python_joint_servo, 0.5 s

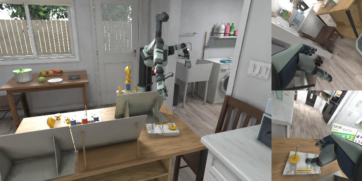R joints 125 24 -37 80 -11 1 50, 557 -588 1040, 39 12 -91, 34 -94 2, 33, tips 13 8 104, 13 71 106, 5 37 62, -8 34 56. L joints 99 133 100 136 72 -27 -118, 215 401 1048, 1 1 -100, -77 64 0, 81, tips 13 10 103, 18 -89 104, 3 -90 105, -11 -90 102. Torso joints 814. Base. Camera 1171 -1586 1507, -63 70 -34, 74 67 1
right.servo_j([2.183, 0.411, -0.645, 1.390, -0.194, 0.025, 0.876])
right.gripper.move(0.033)
right.move_thumb(0.013, 0.008, 0.104)
right.move_index(0.013, 0.071, 0.106)
right.move_middle(0.005, 0.037, 0.062)
right.move_ring(-0.008, 0.034, 0.056)
left.servo_j([1.722, 2.318, 1.737, 2.380, 1.265, -0.474, -2.053])
left.gripper.move(0.081)
left.move_thumb(0.013, 0.010, 0.103)
left.move_index(0.018, -0.089, 0.104)
left.move_middle(0.003, -0.090, 0.105)
left.move_ring(-0.011, -0.090, 0.102)
torso.move(0.814)
base.move(0.000, 0.000, 0.000)

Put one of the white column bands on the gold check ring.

right.servo_j([2.182, 0.412, -0.645, 1.388, -0.195, 0.024, 0.877])
right.gripper.move(0.034)
right.move_thumb(0.013, 0.007, 0.104)
right.move_middle(0.005, 0.037, 0.063)
left.servo_j([1.722, 2.317, 1.738, 2.380, 1.264, -0.473, -2.052])
base.move(-0.059, -0.104, 0.002)
